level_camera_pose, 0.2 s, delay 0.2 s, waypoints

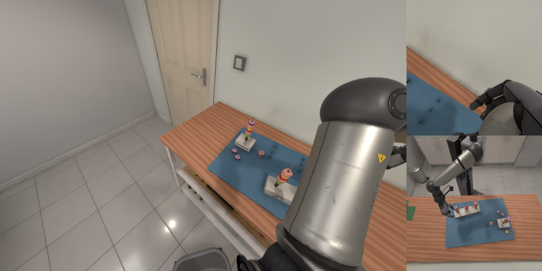R 518 366 237, -28 93 25, 68 0 73, 25, tips 12 14 104, 12 65 105, 5 37 62, -8 34 56. Base. Camera 636, 0 72 70, 100 0 0
R630591309472593525568500573025t500500500i500500500m500500500r500500500 B500500500

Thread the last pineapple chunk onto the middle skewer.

R630592309473593525567500574025t501500500 B479478600
